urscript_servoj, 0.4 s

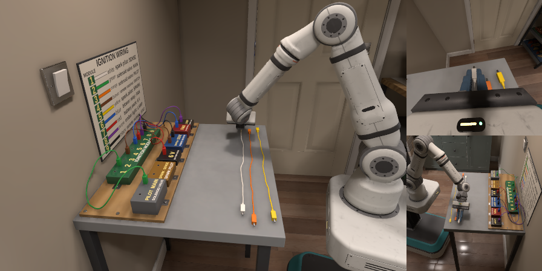R joints 4 22 121 -75 54 -46, 529 -209 884, 13 -79 -59, -99 -16 -1, 11. Torso joints 364. Base. Camera 279 785 1350, 36 -81 -46, -92 -39 -4
servoj([0.0732, 0.3904, 2.1036, -1.3130, 0.9419, -0.7987])
rq_move(231)
set_torso([0.364])
set_base([0.000, 0.000, 0.0000])

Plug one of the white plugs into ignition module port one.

servoj([0.0428, 0.2468, 1.9351, -0.9191, 1.0265, -1.0100])
rq_move(255)
